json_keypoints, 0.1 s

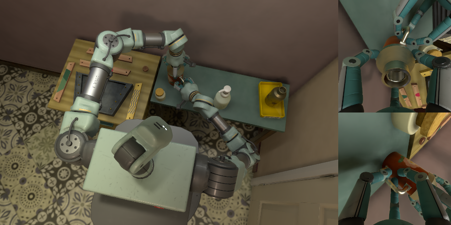R 507 -29 62, 60 52 -60, 50 34 80, 15, tips 0 -16 147, 13 8 147, -14 8 147. L 557 8 126, 0 0 -100, -99 -15 0, 77, tips 0 50 146, 40 -22 146, -39 -21 146. Base. Camera -32 -98 1238, 30 8 -95, 20 -98 -1
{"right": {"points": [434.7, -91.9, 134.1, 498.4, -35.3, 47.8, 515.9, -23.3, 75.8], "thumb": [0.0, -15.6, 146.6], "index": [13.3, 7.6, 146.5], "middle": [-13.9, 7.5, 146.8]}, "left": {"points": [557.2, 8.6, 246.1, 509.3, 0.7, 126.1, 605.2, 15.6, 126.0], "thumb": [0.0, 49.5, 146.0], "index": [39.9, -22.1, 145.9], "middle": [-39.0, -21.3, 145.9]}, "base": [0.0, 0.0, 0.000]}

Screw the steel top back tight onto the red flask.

{"right": {"points": [434.6, -92.0, 134.0, 498.3, -35.5, 47.6, 516.0, -23.3, 75.9], "thumb": [0.0, -15.4, 146.6], "index": [13.6, 7.8, 146.7], "middle": [-14.2, 7.8, 146.9]}, "left": {"points": [557.9, 8.2, 245.7, 516.4, 7.5, 125.8, 598.7, 8.3, 125.6], "thumb": [0.0, 18.8, 138.7], "index": [-1.6, 0.7, 126.9], "middle": [2.5, -0.8, 126.9]}}
